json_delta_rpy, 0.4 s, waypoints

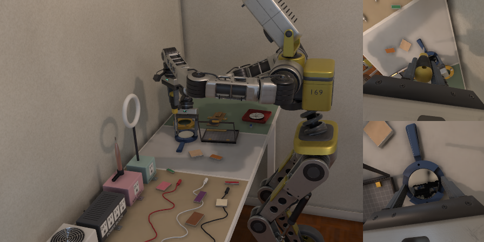R 527 -36 24, -3 34 -94, 100 9 0, 86. L 528 75 236, 0 0 -100, 78 -63 0, 32. Base. Camera -141 1696 949, 33 -84 -42, -94 -33 -8

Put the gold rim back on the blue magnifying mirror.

{"right": {"position": {"x": 0.5, "y": -12.0, "z": 58.6}, "grip": 0.86}, "left": {"position": {"x": 0.2, "y": -0.2, "z": 0.3}, "grip": 0.00}, "base": {"forward": -0.3, "left": 0.0, "turn_left": 0.0}}
